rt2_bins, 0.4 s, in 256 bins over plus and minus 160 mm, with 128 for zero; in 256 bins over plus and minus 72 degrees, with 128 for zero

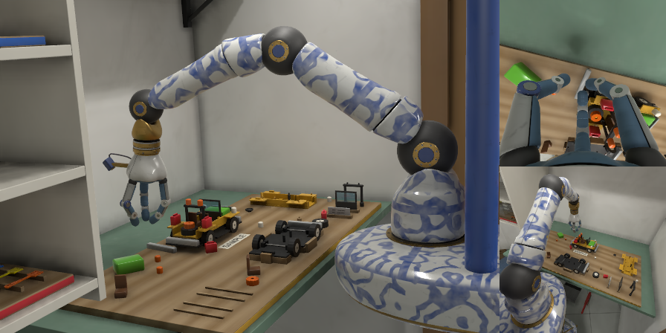R 661 106 95, 12 -1 -99, -26 -96 -2, 23, tips 0 -30 147, 12 7 147, -12 7 146. Base. Camera -203 1212 471, 46 -86 -20, -89 -46 -6

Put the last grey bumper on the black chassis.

0 127 128 126 123 131 177 215 128 128 128 128 128 128 128 128 128 128 128 128
